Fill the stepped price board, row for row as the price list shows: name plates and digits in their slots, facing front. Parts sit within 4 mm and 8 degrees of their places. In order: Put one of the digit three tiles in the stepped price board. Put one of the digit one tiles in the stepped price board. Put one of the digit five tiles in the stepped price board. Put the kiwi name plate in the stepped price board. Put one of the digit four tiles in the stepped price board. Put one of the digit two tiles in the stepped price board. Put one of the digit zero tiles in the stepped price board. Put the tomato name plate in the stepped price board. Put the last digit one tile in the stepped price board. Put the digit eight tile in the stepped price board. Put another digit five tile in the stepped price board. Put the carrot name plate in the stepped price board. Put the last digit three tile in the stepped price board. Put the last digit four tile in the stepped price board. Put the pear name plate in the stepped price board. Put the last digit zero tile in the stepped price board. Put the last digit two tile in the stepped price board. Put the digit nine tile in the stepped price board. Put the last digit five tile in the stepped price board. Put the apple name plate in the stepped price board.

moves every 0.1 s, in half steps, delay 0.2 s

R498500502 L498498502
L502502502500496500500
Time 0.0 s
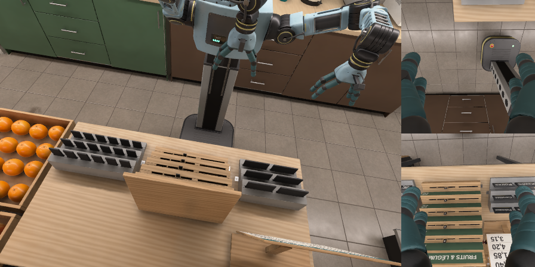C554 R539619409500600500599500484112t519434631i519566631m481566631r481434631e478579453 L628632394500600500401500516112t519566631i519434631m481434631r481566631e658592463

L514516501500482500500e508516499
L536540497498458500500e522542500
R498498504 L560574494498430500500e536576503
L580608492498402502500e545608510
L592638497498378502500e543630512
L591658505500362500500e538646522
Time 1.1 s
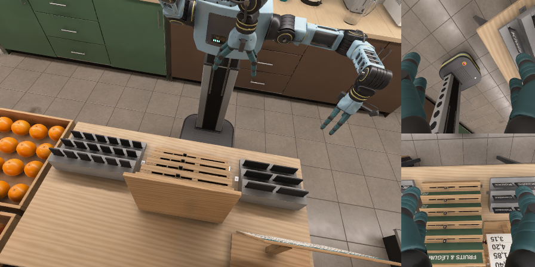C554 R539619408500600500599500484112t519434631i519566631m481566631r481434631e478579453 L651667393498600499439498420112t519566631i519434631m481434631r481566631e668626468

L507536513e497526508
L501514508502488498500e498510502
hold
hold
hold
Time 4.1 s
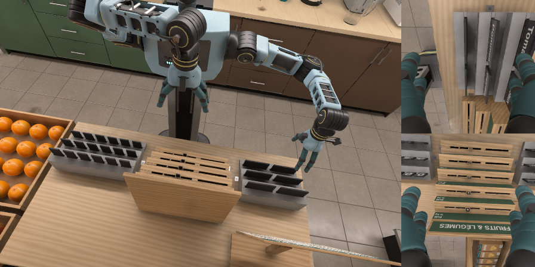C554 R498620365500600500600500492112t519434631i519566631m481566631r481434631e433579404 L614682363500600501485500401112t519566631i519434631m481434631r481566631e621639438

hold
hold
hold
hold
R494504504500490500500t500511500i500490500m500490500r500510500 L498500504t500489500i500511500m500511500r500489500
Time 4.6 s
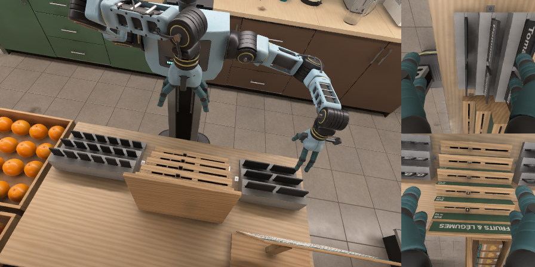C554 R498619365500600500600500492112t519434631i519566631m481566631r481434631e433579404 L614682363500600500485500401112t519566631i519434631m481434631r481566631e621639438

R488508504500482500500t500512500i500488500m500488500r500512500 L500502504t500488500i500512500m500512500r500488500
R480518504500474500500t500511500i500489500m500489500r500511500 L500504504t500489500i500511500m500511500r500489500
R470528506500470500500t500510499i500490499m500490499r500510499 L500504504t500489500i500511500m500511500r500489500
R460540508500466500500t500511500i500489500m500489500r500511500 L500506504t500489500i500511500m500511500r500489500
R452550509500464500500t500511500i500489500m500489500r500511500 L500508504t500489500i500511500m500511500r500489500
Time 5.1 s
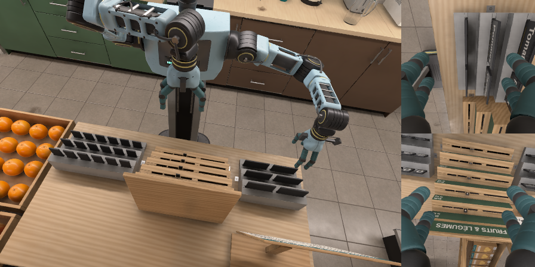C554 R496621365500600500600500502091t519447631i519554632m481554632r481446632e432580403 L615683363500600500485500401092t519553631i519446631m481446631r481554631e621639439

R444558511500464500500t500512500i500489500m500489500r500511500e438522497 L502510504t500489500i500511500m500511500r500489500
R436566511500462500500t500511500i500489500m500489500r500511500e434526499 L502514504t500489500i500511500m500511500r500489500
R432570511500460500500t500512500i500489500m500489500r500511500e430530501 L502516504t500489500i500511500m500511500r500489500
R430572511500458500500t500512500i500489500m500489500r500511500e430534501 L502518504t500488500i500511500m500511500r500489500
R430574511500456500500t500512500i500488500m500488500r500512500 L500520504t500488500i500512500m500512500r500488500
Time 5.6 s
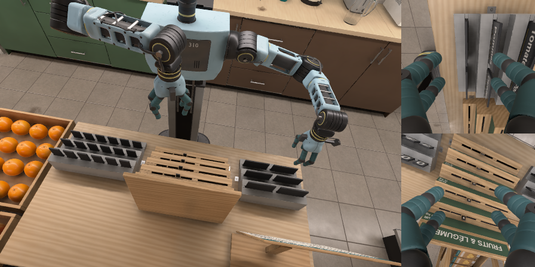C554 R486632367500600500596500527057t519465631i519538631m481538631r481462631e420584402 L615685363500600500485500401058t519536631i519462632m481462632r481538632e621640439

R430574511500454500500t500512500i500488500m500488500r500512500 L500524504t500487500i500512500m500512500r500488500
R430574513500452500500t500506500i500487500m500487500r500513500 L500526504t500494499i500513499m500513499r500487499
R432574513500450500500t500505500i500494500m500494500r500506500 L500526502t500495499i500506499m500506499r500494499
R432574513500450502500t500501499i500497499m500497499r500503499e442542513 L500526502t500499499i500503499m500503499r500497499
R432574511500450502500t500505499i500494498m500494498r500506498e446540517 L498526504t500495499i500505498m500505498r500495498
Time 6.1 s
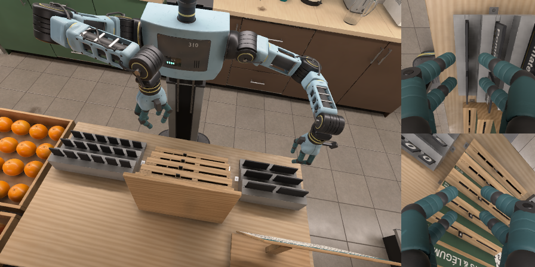C554 R474646368501600500585500553027t519480631i519523632m481523632r481477632e405592403 L616689364500600501485500401027t519520631i519477632m481477632r481523632e620642440

R432576511500452502500t500501500i500497500m500497500r500503500e448540519 L498526504t500499500i500503500m500503500r500497500
R434576511500454500500e450544521 L498524504t500497499i500506498m500506498r500494498
R436578511500456500500e452544521 L498522502t500501501i500500501m500500501r500500501
R438580511500456500500t500499500e458544520 L498520502t500497499i500504499m500504499r500496499
R442582511500458500500 L500518502t500502501i500498501m500498501r500502501
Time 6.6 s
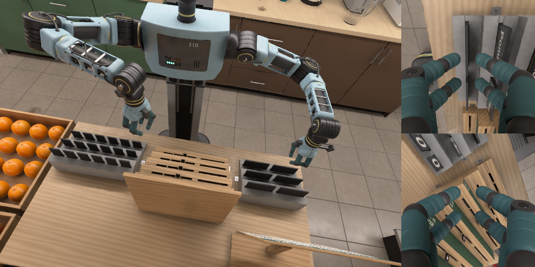C554 R460663370500600500560500580018t519483631i519517631m481517631r481483631e394600407 L616695364500600501485500401016t519516630i519484630m481484630r481516630e620643440

R446584509500460500500 L500516504
R452580509500462500500 L500514502498498498500t500502501
R456578508500466502500 L498512504m500499501
R466572508500466502500 L498512502
R474564506500470500500 L498510502500500500500
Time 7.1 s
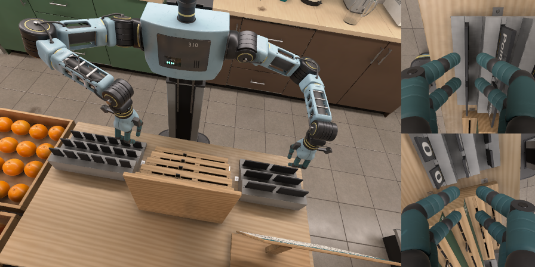C554 R449680371501600500534500594019t519482631i519517631m481517631r481483631e385609411 L616699364500600500486500401019t519518631i519483631m481483631r481517631e620643440

R482554504500474500500 L498508502
R488544502498480500500e500510498 L498506502
R492534502498486500500e500506498 L498504504
R496524502
hold
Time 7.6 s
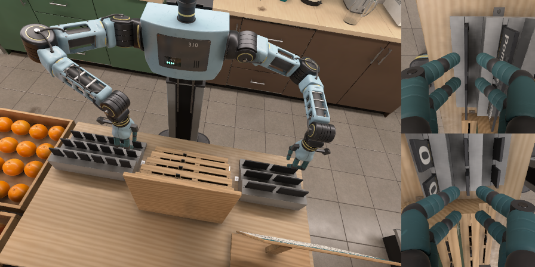C554 R445692372500600500516500599019t519482631i519517631m481517631r481483631e383615413 L616701364500600500486500401019t519518631i519483631m481482631r481517631e620644440

L498500502
hold
hold
hold
hold
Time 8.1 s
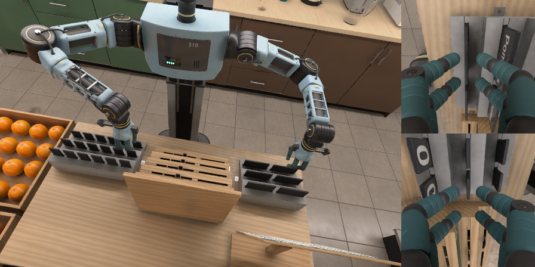C554 R444694372500600500514500599019t519482631i519517631m481517631r481483631e383616412 L616702364500600500486500401019t519518631i519483631m481482631r481517631e620644440

hold
R498498504 L498496504
R496498504 L498496506
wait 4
R498508502
R498518502
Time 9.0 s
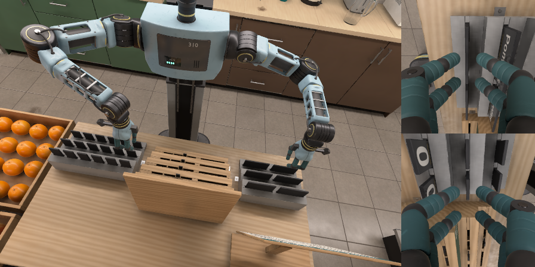C554 R444694372500600500514500599019t519482631i519517631m481517631r481483631e383616413 L616702364500600500486500401019t519518631i519483631m481482631r481517631e620644441

R500536502
R500552502
R500558502
R500556502500500500500
R498546502
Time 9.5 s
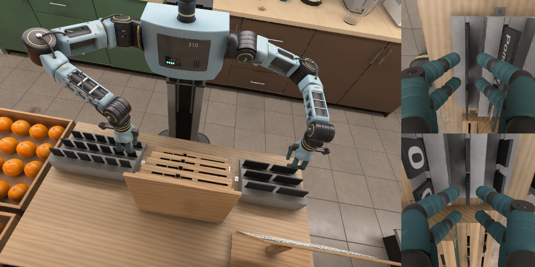C554 R444700372500600500514500599019t519482631i519517631m481517631r481483631e384617411 L616702364500600500486500401019t519518631i519483631m481482631r481517631e620644441

R498534504
R498520504
hold
hold
hold
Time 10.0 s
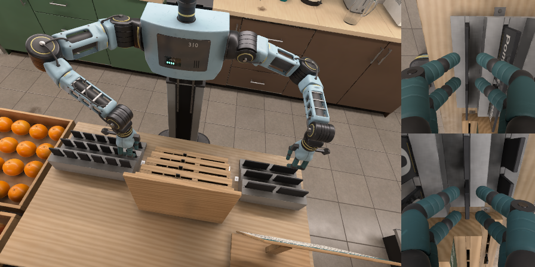C554 R444708373500600500514500599019t519482631i519517631m481517631r481483631e385621409 L616702364500600500486500401019t519518631i519483631m481482631r481517631e620644441

hold
R498502500t500505500i500494500m500494500r500506500
R498504498
Rt500505500i500494500m500494500r500506500
Rt500505500i500494500m500494500r500506500
Rt500505500i500494500m500494500r500506500
R498498504t500505500i500494500m500494500r500506500
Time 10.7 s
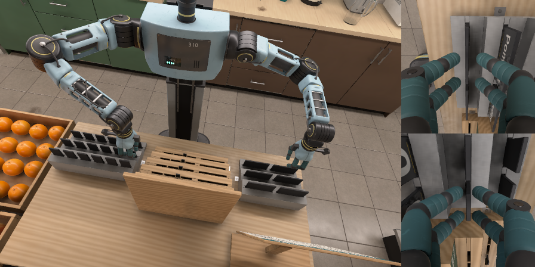C554 R444708372500600500514500599009t519487631i519512631m481512631r481488631e385622409 L616702364500600500486500401019t519518631i519483631m481482631r481517631e620644441

R498488504t500502499i500496498m500495498r500505498
R500476504t500506497i500488494m500488494r500512494
R504456506t500511494i500482489m500481489r500519489e496478506
R514442512t500512494i500481490m500480489r500520489e502472502
R538442532e512472492
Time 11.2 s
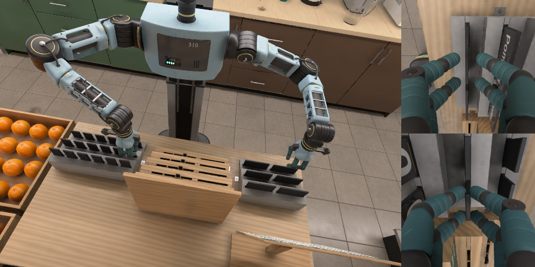C554 R444707372500600500514500599002t519490631i519508632m481509632r481491632e385621410 L616702364500600500486500401019t519518631i519483631m481482631r481517631e620644441

R567450549e524476478
R593464563e544480460
R611476567e563486443
R623488563e587492431
R631494555e603498427
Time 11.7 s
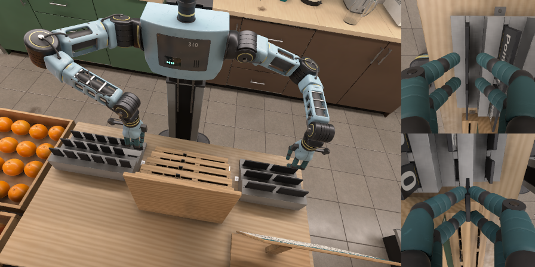C554 R453697378500600500514500599000t519491630i519508631m481508631r481492631e388616407 L616702364500600500486500401019t519518631i519483631m481482631r481517631e620644441

R634500543e617506429
R638502527e625510437
R640508509e629514447
R638514491
R630522475
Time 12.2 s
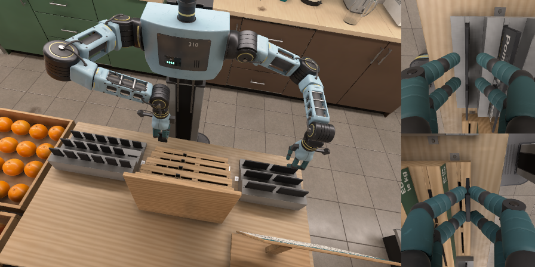C554 R479696387499600500514500599000t519491630i519508631m481508631r481492631e408615393 L616702364500600500486500401019t519518631i519483631m481482631r481517631e620644440

R616532465
R590542463
R564546469
R538544480
R518536488
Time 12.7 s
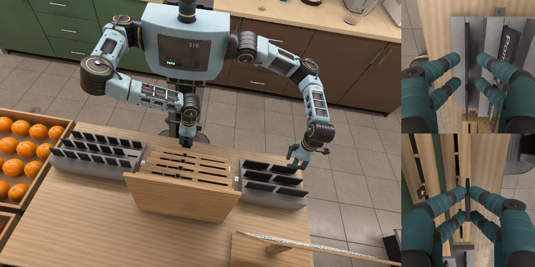C554 R504700383499600501514499599000t519491630i519508631m481508631r481492631e432621386 L616702364500600500486500401019t519518631i519483631m481482631r481517631e620644441

R506524494
hold
hold
hold
hold
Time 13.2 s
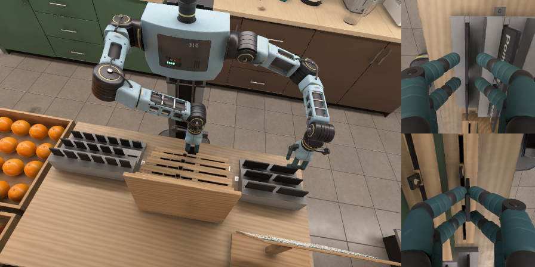C554 R509707380500600501514500599000t519491630i519508631m481508631r481492631e438626386 L616702364500600500486500401019t519518631i519483631m481482631r481517631e620644441

R498500500
R498500496500500498500
R498500492
R496502490
R496504490
R496508492498502498500
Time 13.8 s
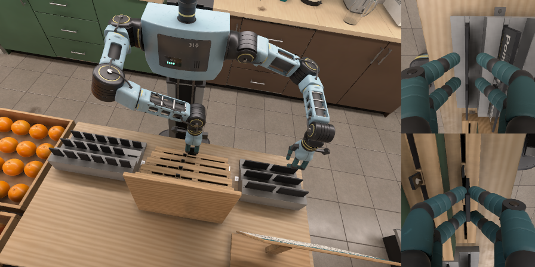C554 R510707379501600500514500599000t519491630i519508631m481508631r481492631e437627386 L616702364500600500486500401019t519518631i519483631m481482631r481517631e620644441

R498510496
R498512500e508502500
R498514502500500500500
R498514502
R498514502
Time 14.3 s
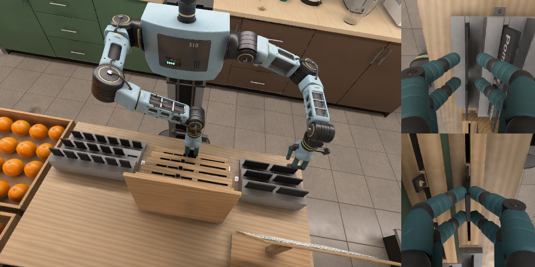C554 R509709377501600500515500599000t519491630i519508631m481508631r481492631e437627386 L616702364500600500486500401019t519518631i519483631m481482631r481517631e620644441

R498514502
R498512502
R498512502
R498510502
hold
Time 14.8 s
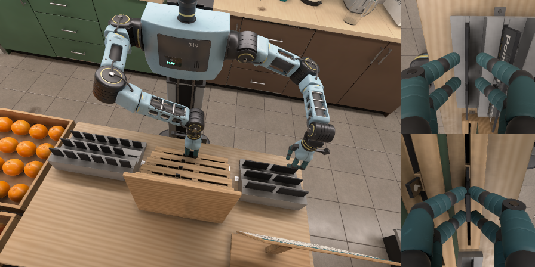C554 R509712377501600500515500599000t519491630i519508631m481508631r481492631e438629386 L616702364500600500486500401019t519518631i519483631m481482631r481517631e620644441

hold
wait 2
R498502502t500505498i500491496m500490495r500510495
Rt500501500i500501500m500499500r500499500
R498500504t500498500i500502500m500502500r500498500
R498494506t500496500i500504500m500504500r500496500
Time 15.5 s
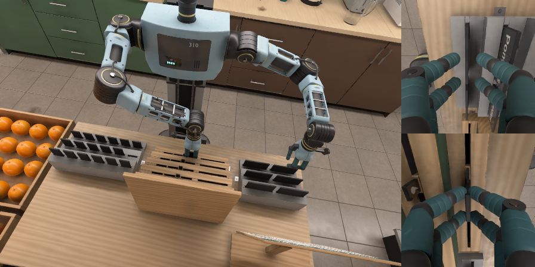C554 R509714377501600500515500599001t519491630i519508631m481508631r481492631e438629386 L616702364500600500486500401019t519518631i519483631m481482631r481517631e620644441

R498482504t500492500i500508500m500509500r500492500
R496468502t500492500m500508499r500492499
R484450500t500496501m500505500r500495500
R464438496i500502500
R430436493e432458503
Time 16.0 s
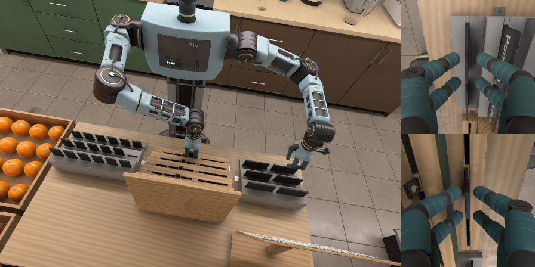C554 R509712377501600500515500599016t519483631i519516631m481516631r481484631e438628386 L616702364500600500486500401019t519518631i519483631m481482631r481517631e620644441

R396442487e402454511 Le500498498
R372454483e380462521
R358466481e376472531
R352472480e374474543
R350476480
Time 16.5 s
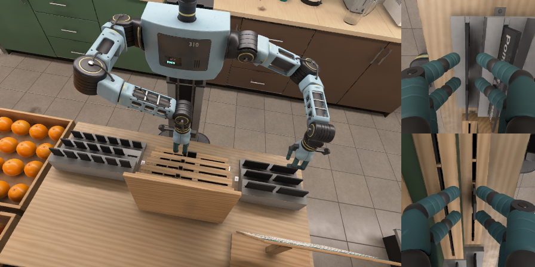C554 R495701375502600499515500599019t519482632i519518631m481518631r481482631e423620388 L616702364500600500486500401019t519518631i519483631m481482631r481517631e620644441

R350480482
R350480482
R348482480
R348482480e405494583
R348482480
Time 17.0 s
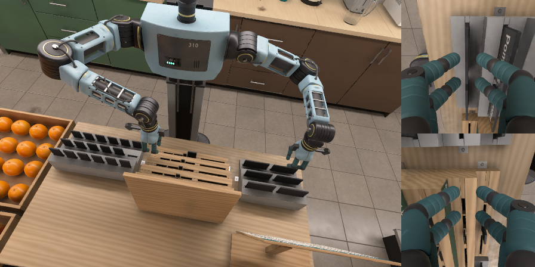C554 R466696371502600500515500599019t519482632i519518631m481518631r481482631e397617399 L616702364500600500486500401019t519518631i519483631m481482631r481517631e620644441

R348480480
R348480480
R348482482
R348486482e457508572
R350490480500498504500
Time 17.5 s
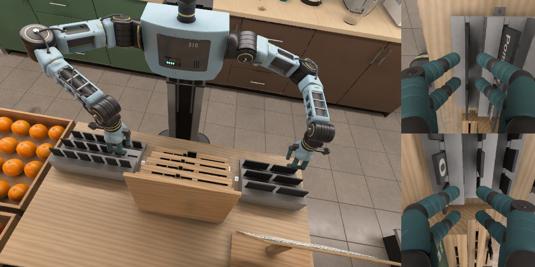C554 R436692367502600500515500599019t519482632i519518631m481518631r481482631e380617417 L616702364500600500486500401019t519518631i519483631m481482631r481517631e620644441

R360502481
R376516483
R408538489
R442554495
R470554498
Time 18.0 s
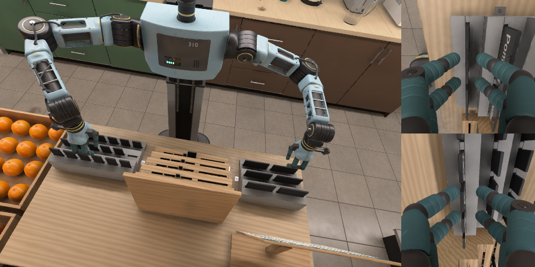C554 R408690363501600500514500599019t519482632i519518631m481518631r481482631e373619430 L616702364500600500486500401019t519518631i519483631m481482631r481517631e620644441

R488544500
R496526502
hold
hold
hold
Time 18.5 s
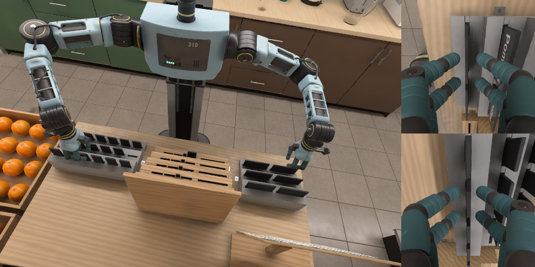C554 R400700362501600500514500599019t519482632i519518631m481518631r481482631e372622430 L616702364500600500486500401019t519518631i519483631m481482631r481517631e620644441

hold
R498504502t500507500i500494500m500494500r500506500
R500508502500502500500
Rt500507500i500494500m500494500r500506500
R500504502t500507499i500494499m500494499r500506499
Rt500507500i500494500m500494500r500506500
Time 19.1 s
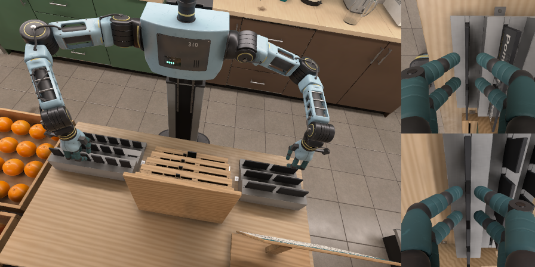C554 R400701362500600500514500599010t519487632i519514631m481514632r481485632e372622430 L616702364500600500486500401019t519518631i519483631m481482631r481517631e620644441

R498498502t500501500i500499500m500494500r500506500
R498488502t500502499i500497499m500498499r500502499
R498474502t500507496i500490495m500491495r500508496
R500450502t500512494i500483492m500484492r500515492
R500426502t500514493i500479490m500481490r500519490e498478510
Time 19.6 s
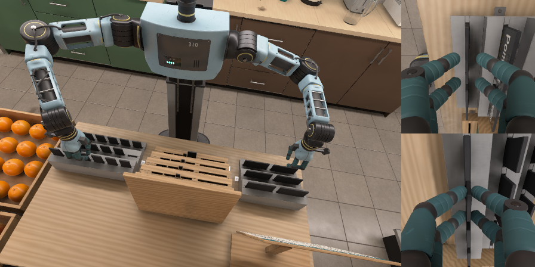C554 R400701362500600500515500599003t519491632i519511632m481510632r481490632e372622430 L616702364500600500486500401019t519518631i519483631m481482631r481517631e620644441

R502402502
R504392504i500480490
R522398508
R546416514
R578444519
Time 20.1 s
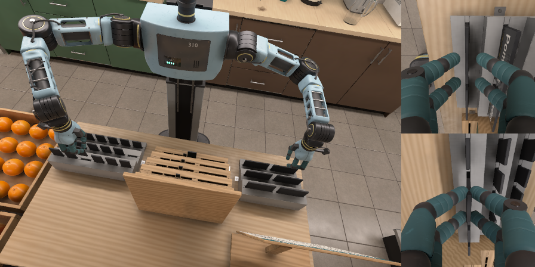C554 R401689362500600499515501599000t519493631i519510631m481508631r481492631e372619432 L616702364500600500486500401019t519518631i519483631m481482631r481517631e620644441

R606472525
R624498531e522478456
R632516533
R634528533
R634536533
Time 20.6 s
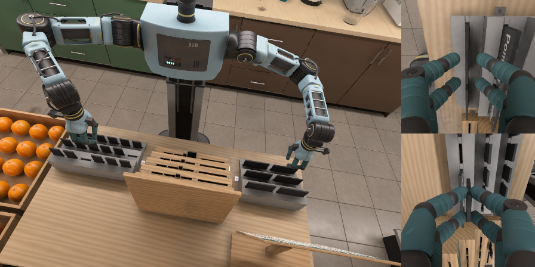C554 R416676365500600499515501599000t519493631i519510631m481508631r481492631e374615429 L616702364500600500486500401019t519518631i519483631m481482631r481517631e620644440

R632542533e551490423
R632544535e561492419
R632546535e569496417
R632546535e581502415
R632546533e589506417
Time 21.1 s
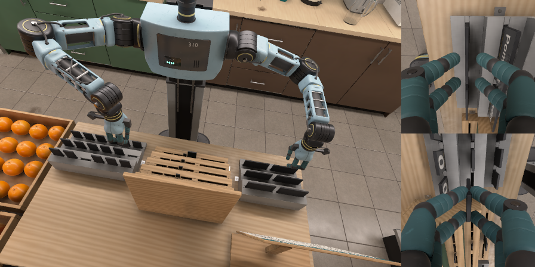C554 R443682371499600500515500599000t519493631i519509631m481508631r481492631e382612415 L616702364500600500486500401019t519518631i519483631m481482631r481517631e620644440

R632548533e601514419
R632548533e609516425
R630550533
R622554531
R612556527
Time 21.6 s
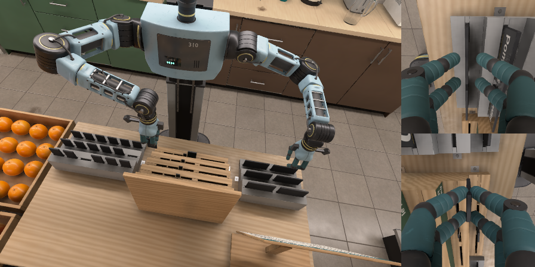C554 R470692376499600500515500599000t519493631i519509631m481508631r481492631e400613398 L616702364500600500486500401019t519518631i519483631m481482631r481517631e620644441

R590556523
R570554517
R544548514
R524538508
R510524506
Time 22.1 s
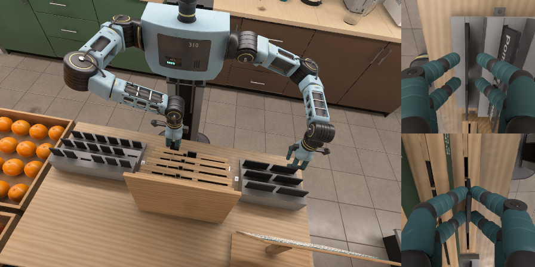C554 R491702381499600500515500599000t519493631i519509631m481508631r481492631e420620388 L616702364500600500486500401019t519518631i519483631m481482631r481517631e620644441

hold
hold
hold
hold
R498500500
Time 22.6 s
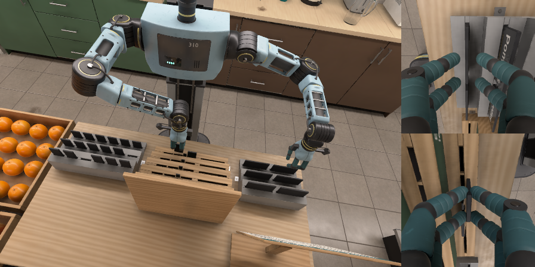C554 R494708382500600500515500599000t519493631i519509631m481508631r481492631e424623387 L616702364500600500486500401019t519518631i519483631m481482631r481517631e620644441

R496500494500498498500
R496502490502496498500
R496504488
R496506488502496500500
R496508492
R496510496
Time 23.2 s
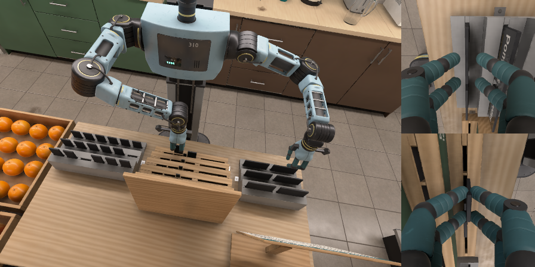C554 R494708380501600501513499599000t519493631i519509631m481508631r481492631e423624387 L616702364500600500486500401019t519518631i519483631m481482631r481517631e620644441

R498512500
R498514500
R498514502
R498514502
R498514502e506500498
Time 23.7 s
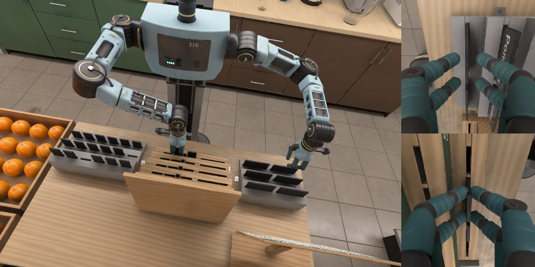C554 R494711379501600501512499599000t519493631i519509631m481508631r481492631e423625387 L616702364500600500486500401019t519518631i519483631m481482631r481517631e620644441

R498512502
R498510502
R498508502
hold
hold
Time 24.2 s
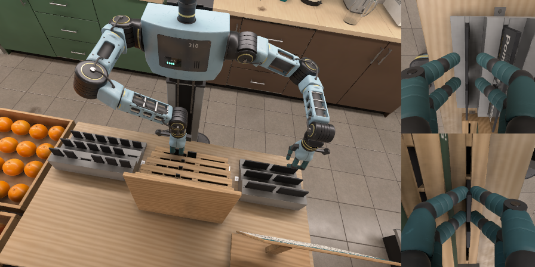C554 R494713379501600501512499599000t519493631i519509631m481508631r481492631e424626387 L616702364500600500486500401019t519518631i519483631m481482631r481517631e620645441

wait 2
R498502502t500508497i500487494m500489495r500511495 L498500504
R498504502t500501499i500498499m500498499r500502499 L498502504
R498500504t500498500i500502500m500502500r500498500 L498506504
R498494504t500496500i500504500m500504500r500496500 L498508504
R498482504t500492500i500507500m500507500r500492500 L498510504
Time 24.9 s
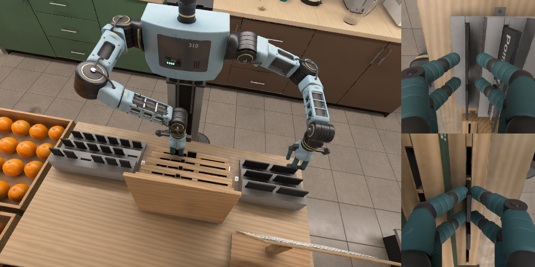C554 R494714379501600501512499599001t519492631i519510631m481509631r481491631e424626387 L616702364500600500486500401019t519518631i519483631m481482631r481517631e620645441

R496470504t500491500i500508500m500508500r500492500 L498514504
R486454506t500494500i500504500m500505500r500495500 L498518504
R468442508 L498520504
R434444513 L498524506
R402456519 L498524506
